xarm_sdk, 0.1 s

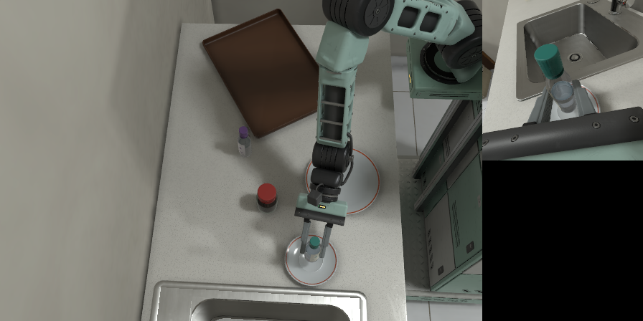R 549 362 94, 15 85 -50, 99 -17 0, 33. Camera 626 683 1285, 8 -41 -91, -100 -6 -6
arm.set_servo_cartesian([548.9, 362.1, 94.4, 180.0, -59.7, 80.1])
arm.set_gripper_position(255)

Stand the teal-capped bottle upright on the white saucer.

arm.set_servo_cartesian([548.9, 362.6, 86.8, 179.9, -59.7, 80.3])
arm.set_gripper_position(225)
